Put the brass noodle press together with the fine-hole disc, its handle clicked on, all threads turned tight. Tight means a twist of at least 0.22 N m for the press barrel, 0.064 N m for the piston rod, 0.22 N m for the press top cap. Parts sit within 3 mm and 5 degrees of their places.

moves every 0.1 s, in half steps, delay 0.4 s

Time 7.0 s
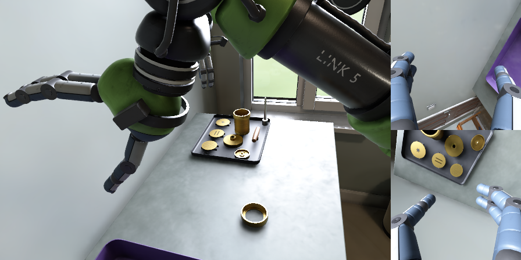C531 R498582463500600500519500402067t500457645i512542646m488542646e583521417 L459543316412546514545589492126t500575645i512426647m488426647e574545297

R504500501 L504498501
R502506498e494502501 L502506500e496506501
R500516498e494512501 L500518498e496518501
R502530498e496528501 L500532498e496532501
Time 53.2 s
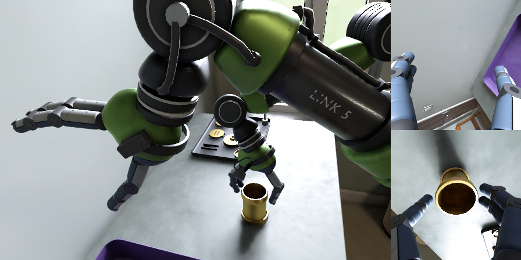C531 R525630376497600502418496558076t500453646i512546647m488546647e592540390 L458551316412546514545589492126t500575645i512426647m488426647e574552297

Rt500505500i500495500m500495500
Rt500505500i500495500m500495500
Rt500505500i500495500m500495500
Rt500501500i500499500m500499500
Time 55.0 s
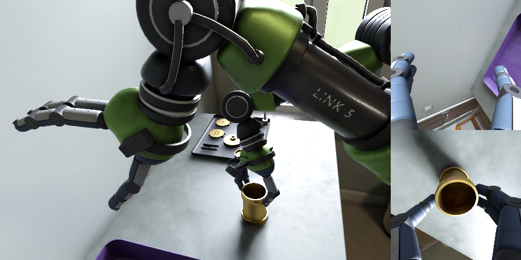C531 R525630376497600505449494586059t500462644i512538646m488538646e597543391 L459550316412546514545589492126t500575645i512426647m488426647e574551297

R501516504500650500500
R501516504500644500500
R503516505500636502500
R505516505500612502500
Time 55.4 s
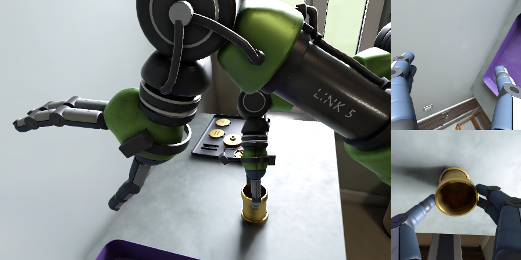C531 R524630376502600506522494597059t500462644i512538646m488538646e609550392 L459550315412546514545589492126t500575645i512426647m488426647e574551297

R508516501500586502500
R508516501500554502500
hold
hold
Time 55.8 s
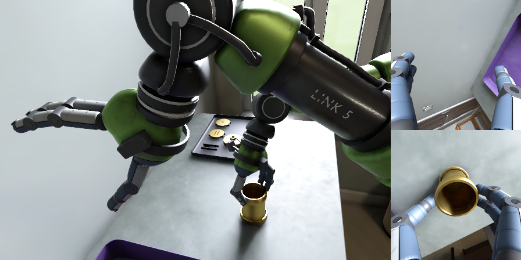C531 R524630376506600503584494555059t500462644i512538646m488538646e618554391 L458551315412546514545589492126t500575645i512426647m488426647e573551297

hold
hold
hold
R508506501t500520496i500483498m500484498
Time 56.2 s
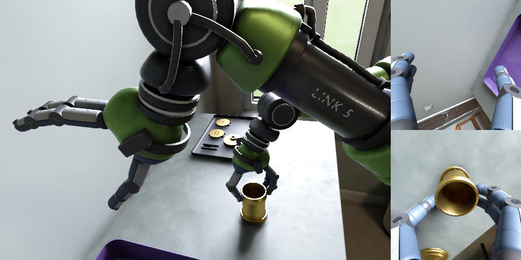C531 R524630376505600501596495529059t500462644i512538646m488538646e621555390 L458550316412546514545589492126t500575645i512426647m488426647e573552297

R508500501t500502500i500498500m500498500
R508498501t500499500i500501500m500501500
R506498499500500500500t500498500i500503500m500503500
R504498499500482500500t500498500i500504500m500504500
R504498501500458502500t500494500i500507500m500507500
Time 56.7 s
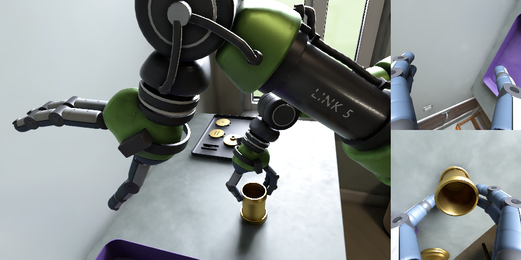C531 R524630376505600501596495528059t500462644i512538646m488538646e622555390 L458550316412546514545589492126t500575645i512426647m488426647e574552297

R502496502500424502500t500493501i500505500
R500496502498396502500t500494501m500504500
R498496500498378502500t500498501
R496496499497370504500
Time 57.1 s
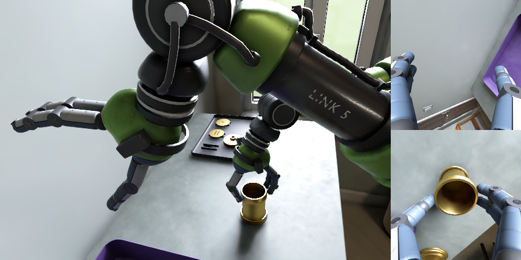C531 R524630376505600502595494532066t500458644i512542646m488541646e622555390 L458550316412546514545589492126t500575645i512426647m488426647e574552297

R500496498498366502500
R500496498498368502500
R502496498498376502500
R502496500498392500500
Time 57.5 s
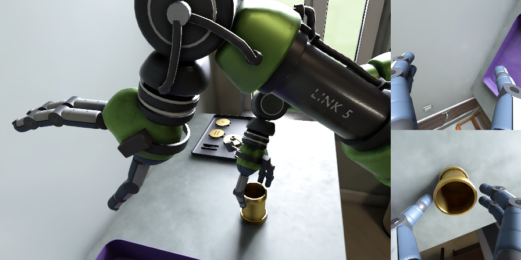C531 R524630376504600504564494577077t500452645i512546646m488546646e619554392 L458550316412546514545589492126t500575645i512426647m488426647e574552297

R502496500498426500500
hold
R502498500498484500500
hold
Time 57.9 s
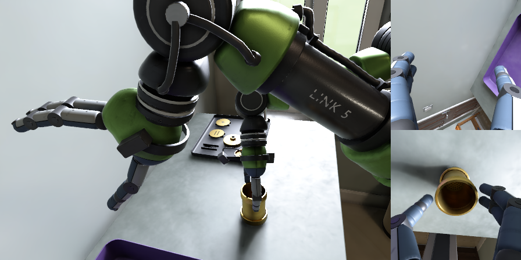C531 R524630376499600505498495600076t500453646i512546646m488546646e609550393 L458550316412546514545589492126t500575645i512426647m488426647e574552297

hold
hold
hold
hold
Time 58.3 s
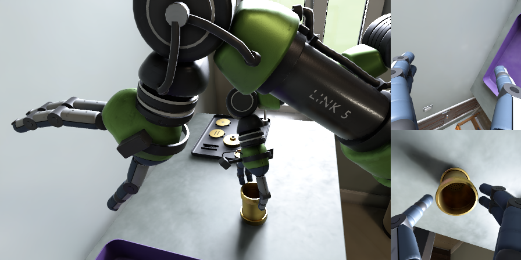C531 R524629376499600504474496596076t500453646i512546646m488546646e603547393 L458551316412546514545589492126t500575645i512426647m488426647e574552297

R504500503502500500500t500504500i500496500m500496500
R506500503t500505500i500495500m500495500
Rt500505500i500495500m500495500
Rt500505500i500495500m500495500
R504500501t500505500i500495500m500495500
Rt500505500i500495500m500495500
Rt500499500i500500501m500495500
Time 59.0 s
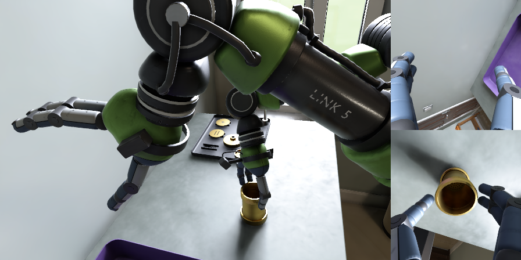C531 R524629376499600504474496596071t500455646i512543646m488544646e603547393 L458551316412546514545589492126t500575645i512426647m488426647e574552297

Rt500513498i500491499m500491499
R502500500502500500500t500526494i500480497m500481497
Rt500537488i500472493m500473494
R502502500504506501500t500535489
R502506502504514501500t500535489i500471493m500471493
R502510502502528500500i500470493
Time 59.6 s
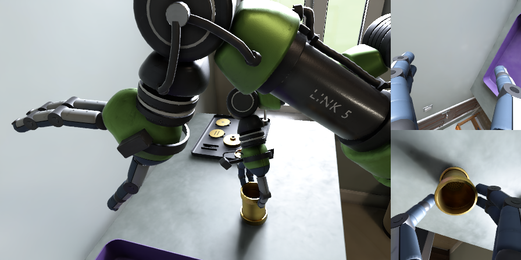C531 R524630377499600504474496596061t500460645i512539647m488538646e603547393 L458551316412546514545589492126t500575645i512426647m488426647e574552297

R502512502502542500500
R504516503500560500500
R504520503500576500500
R503522505500596500500
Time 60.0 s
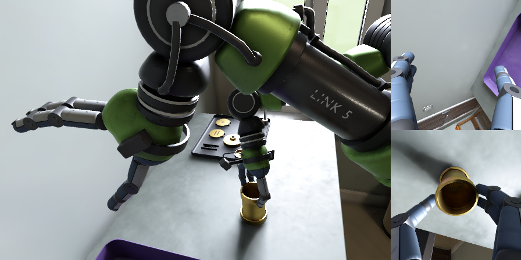C531 R524630376499600506477494597059t500462645i512538647m488538646e603547392 L458550315412546514545589492126t500575645i512426647m488426647e574552297

R505522505502612500500
R505522505502622500500
R508522503500626500500
R508520501500626502500
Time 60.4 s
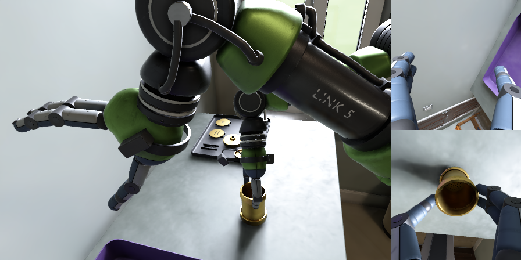C531 R524630376500600506509494599059t500463644i512539646m488538646e607549393 L458550315412546514545589492126t500575645i512426647m488426647e574551297

R508520501498620502500
R508520501498600502500
R506520499498574502500
R506520499500546502500
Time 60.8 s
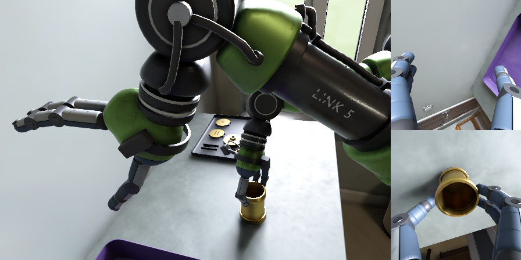C531 R523630377504600506566493575059t500463644i512539646m488539646e615553392 L458550316412546514545589492126t500575645i512426647m488426647e574551297

hold
hold
hold
hold
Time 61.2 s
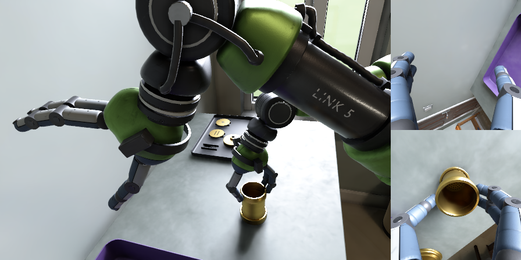C531 R523630377506600503594494533059t500463644i512539646m488539646e620554391 L458550316412546514545589492126t500575645i512426647m488426647e573551297

hold
R508510501t500518496i500484498m500485498
R508500501500504500500t500499500i500499500m500499500
R508498501t500499500i500501500m500501500
R506496499t500498500i500503500m500503500
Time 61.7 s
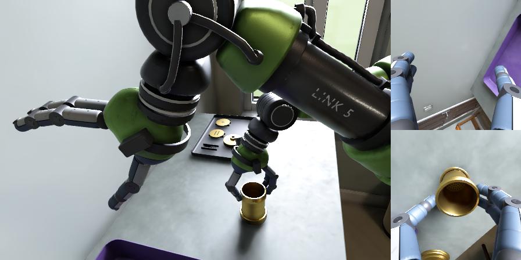C531 R523630377506600503596494528059t500463644i512539646m488539646e620554390 L458550316412546514545589492126t500575645i512426647m488426647e573551297

R506480499t500498500i500504500m500504500
R507462507t500493500i500507500m500507500
R506448541500504502500t500492501i500505500m500505500
R505448586500506502500i500503500
R505474628500508502500t500498501
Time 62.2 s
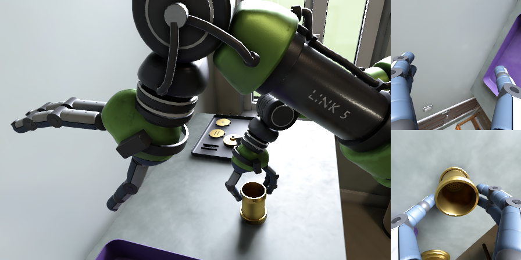C531 R523630377506600503596494527064t500460644i512541646m488541646e621555390 L458551316412546514545589492126t500575645i512426647m488426647e573552297

R505506654499510504500
R507532667499512504500
R508542673499514506500
R508544673499514506500
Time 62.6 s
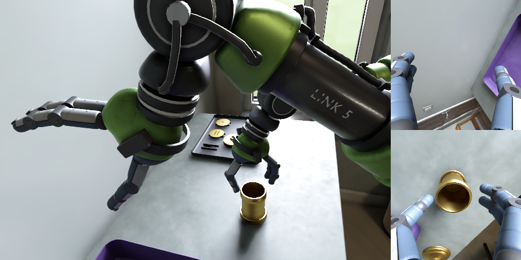C531 R524624382505600502597494525077t500452645i512546646m488546646e624556392 L458550315412546514545589492126t500575645i512426647m488426647e574552297

R510546671499514506500
R508542659501512504500
R509538643501510504500
R506528610
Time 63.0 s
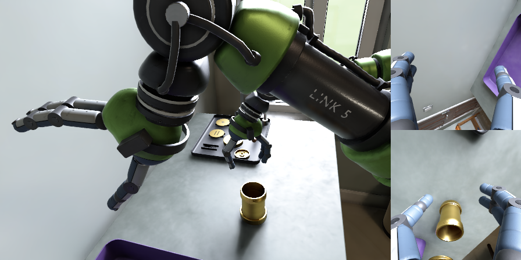C531 R524626407503600501598496519077t500452645i512546646m488546646e625556397 L458550316412546514545589492126t500575645i512426647m488426647e574552297

R507520576502504502500
R504510541
R503504519
hold
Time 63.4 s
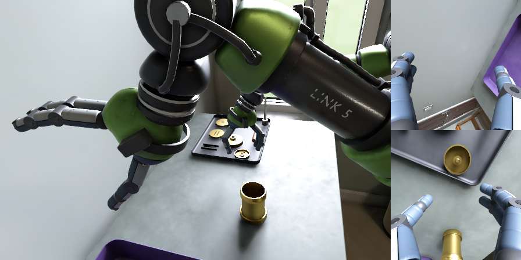C531 R525633433501600500599499512077t500453645i512546646m488546646e620554405 L458550316412546514545589492126t500575645i512426647m488426647e574552297

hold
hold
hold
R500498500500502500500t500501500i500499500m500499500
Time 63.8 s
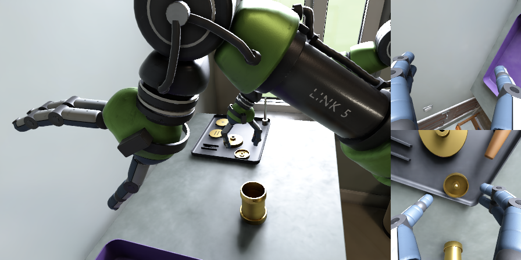C531 R526636443500600501599500511077t500453645i512546646m488546646e617552409 L458550316412546514545589492126t500575645i512426647m488426647e574552297

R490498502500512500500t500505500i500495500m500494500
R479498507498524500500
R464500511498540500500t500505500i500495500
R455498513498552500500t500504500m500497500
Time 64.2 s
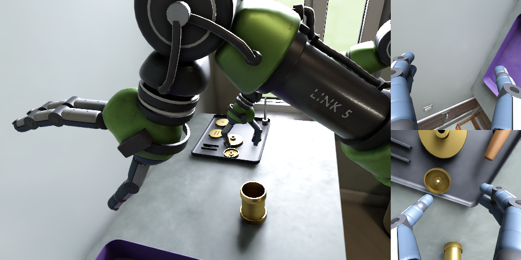C531 R526636443500600501599500510077t500453645i512546646m488546646e617552409 L458550316412546514545589492126t500575645i512426647m488426647e574552297

R456498512500548502500t500512499i500491500m500492500
R464496511500536502500t500504500i500497500m500497500
R479498507500520502500t500499500i500499500m500501500
R491498503i500503500m500503500
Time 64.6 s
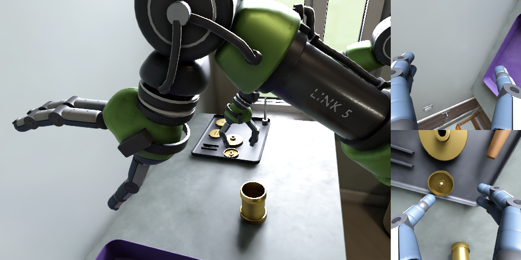C531 R523636444501600500600499500068t500457645i512542646m488541646e614551410 L458550316412546514545589492126t500575645i512426647m488426647e574552297

Ri500502500
hold
hold
hold
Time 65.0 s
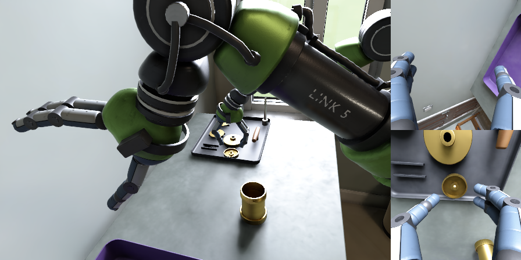C531 R516636446500600499597500477057t500463645i512537647m488537646e608548411 L458551316412546514545589492126t500575645i512426647m488426647e574552297

R502518498502502500500
R502540498
R502556498
R502558498
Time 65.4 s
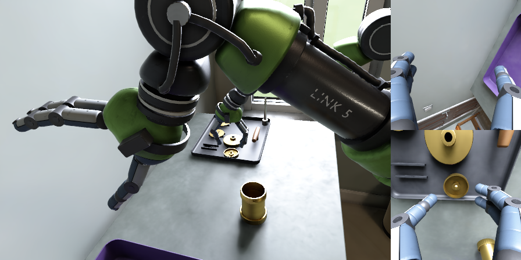C531 R516636446500600499597500476062t500460645i512539647m488539646e607547411 L458550316412546514545589492126t500575645i512426647m488426647e574552297

R502544500
R504528501
hold
hold
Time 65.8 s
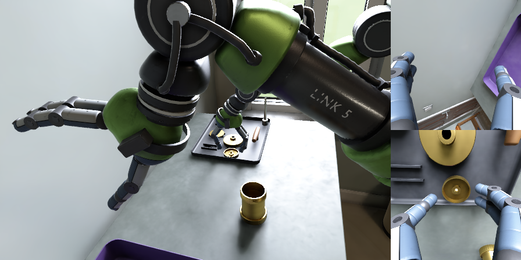C531 R516643446500600500597500475062t500460645i512539647m488539646e604546412 L458550316412546514545589492126t500575645i512426647m488426647e574552297

hold
hold
Ri500501500
hold
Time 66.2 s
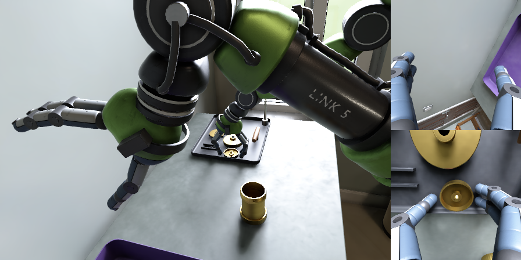C531 R516648446500600500597500475062t500460645i512539646m488539646e599541415 L458550316412546514545589492126t500575645i512426647m488426647e574552297

Rt500505500i500495500m500495500
hold
Rt500505500
Rt500505500i500495500m500495500
Rt500505500i500495500m500495500
Rt500505500i500495500
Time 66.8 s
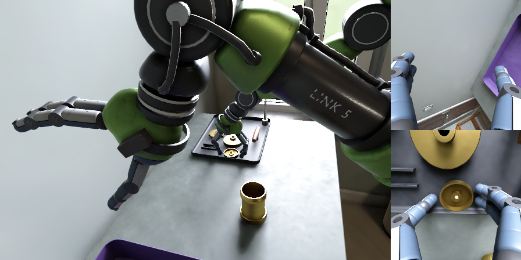C531 R516648446500600500597500475061t500460645i512539646m488539646e598541415 L458551316412546514545589492126t500575645i512426647m488426647e574552297

Rt500499500i500495500m500501500
Rt500504500i500498500m500497500
Rt500510498i500493499m500492499
Rt500517496i500489498m500487498
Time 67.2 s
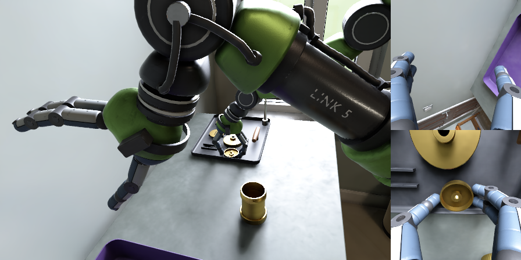C531 R516648446500600500597500475050t500466645i512534646m488533646e598541415 L458550316412546514545589492126t500575645i512426647m488426647e574552297

R502492498t500517495i500488497
R502476498t500517495i500486497m500486497
R512460490500498500500t500516496
R534444473500496500500m500485497
R559440454500492500500
R589454431500488500500
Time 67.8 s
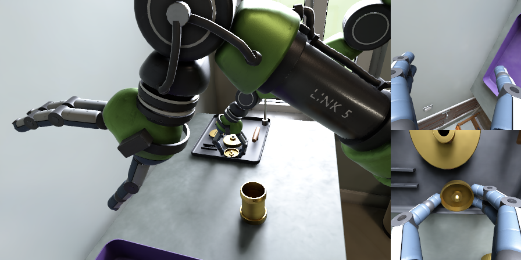C531 R516648446500600500597500475047t500469645i512532646m488533647e598541415 L458550316412546514545589492126t500575645i512426647m488426647e574552297

R615478410500482500500
R634502393500478498500
R640516388500478498500
R633526395500480498500
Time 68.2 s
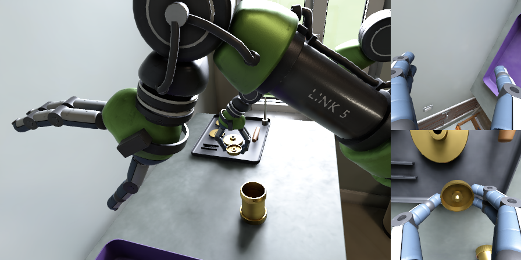C531 R520641443500600500597500477046t500469645i512532646m488533647e611549409 L458551316412546514545589492126t500575645i512426647m488426647e574552297

R617532407500482500500
R585536432
R553536459498494500500
R527528482
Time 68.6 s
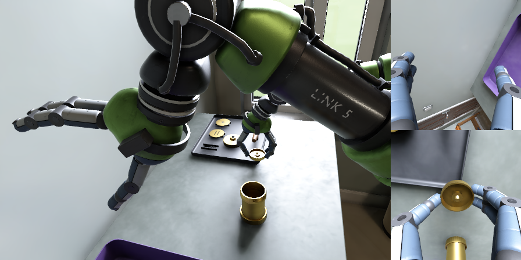C531 R539639428501600501599499488046t500469645i512532646m488533647e635558399 L458550316412546514545589492126t500575645i512426647m488426647e574552297

R511516494
hold
hold
hold
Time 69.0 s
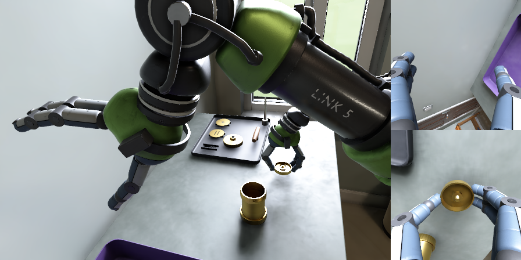C531 R555645415501600501600499495046t500469645i512532646m488533647e650559393 L458550316412546514545589492126t500575645i512426647m488426647e574552297

hold
R500500500
R498504500
R498508502
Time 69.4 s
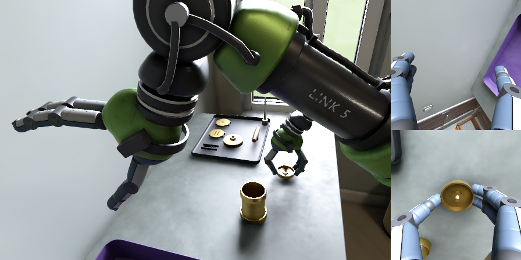C531 R556647414501600500600499495046t500469645i512532646m488533647e651559393 L458551316412546514545589492126t500575645i512426647m488426647e574552297

R500512500
R502510500
hold
R502498500
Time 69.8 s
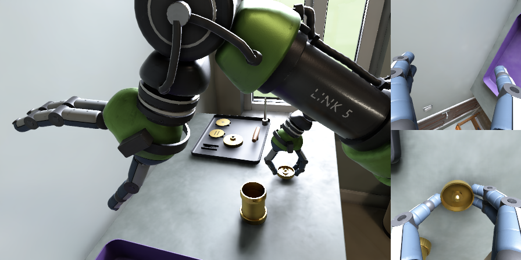C531 R556647414501600500600499495046t500469645i512532646m488533647e650559393 L458550316412546514545589492126t500575645i512426647m488426647e574552297

hold
hold
hold
hold
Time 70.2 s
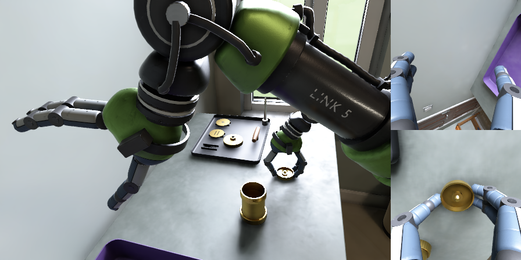C531 R555649414501600500600499495046t500469645i512532646m488533647e650559394 L458550316412546514545589492126t500575645i512426647m488426647e574552297

hold
Rt500512498i500489498m500488498
R502496498t500505499i500496499m500495499
Rt500499500i500501500m500501500
R502494500t500498500i500502500m500502500
R506480503t500497500i500503500m500503500
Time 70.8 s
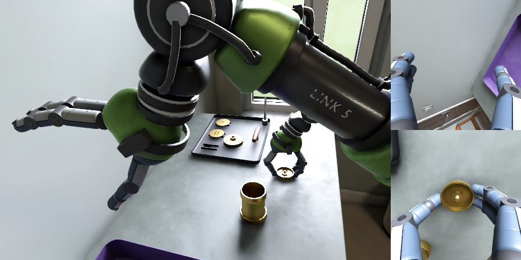C531 R555649414501600500600499495046t500469645i512532646m488533647e650559394 L458550316412546514545589492126t500575645i512426647m488426647e574552297

R513464510504498503500t500497500i500504500m500504500
R539450536521490511500t500493500i500506500m500506500
R567442565539484520500i500504500m500504500
R586446586561476525500
R589452594574472529500
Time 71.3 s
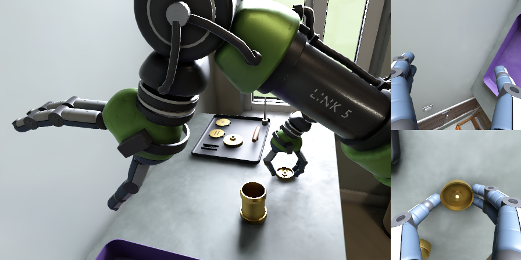C531 R555648414501600500600499495051t500466645i512534647m488535647e650559393 L458551316412546514545589492126t500575645i512426647m488426647e574552297

R575462590575474527500
R554470583567478524500
R535478574556484519500
R522484566547488513500
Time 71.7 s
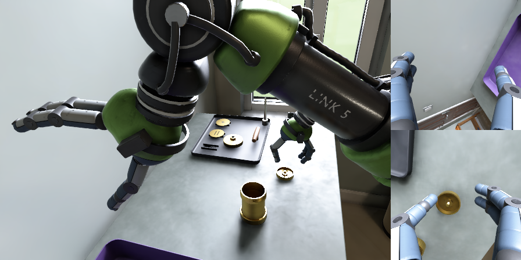C531 R563640423492598516600508503062t500460645i512539647m488539647e663558389 L458551316412546514545589492126t500575645i512426647m488426647e574552297

R516488557539492510500
R511490548533492507500
R506490541529494506500
R502492539527494506500
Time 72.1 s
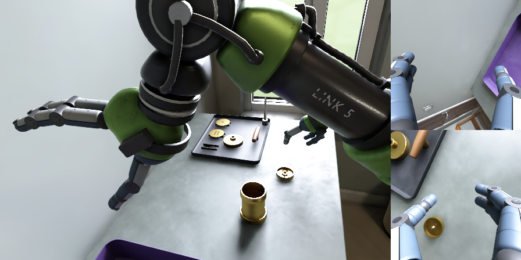C531 R572634437474584548596517521063t500459645i512539647m488539647e675555382 L458550316412546514545589492126t500575645i512426647m488426647e573551297

R498492538529494506500
R494492540529494506500
R491490547533492507500
R488488555539492508500
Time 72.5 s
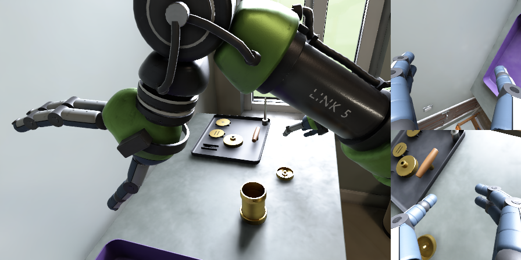C531 R574632446468572562594517529063t500459645i512539647m488539647e675554379 L458551316412546514545589492126t500575645i512426647m488426647e573551297

R483488570551492510500
R479486588563492512500
R474482605571494513500
R472478615571496511500
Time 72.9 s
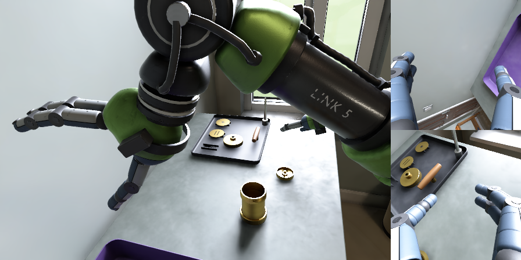C531 R573631452463560571592515535063t500459645i512539647m488539647e672555379 L458551316412546514545589492126t500575645i512426647m488426647e573551297

R476478608559498509500
R483480584538498506500
R490486555520500503500
hold
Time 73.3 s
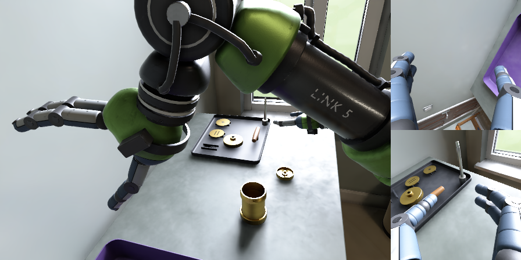C531 R569629465456534583589509544063t500459645i512539647m488539647e661558384 L458550316412546514545589492126t500575645i512426647m488426647e573551297

hold
hold
hold
hold
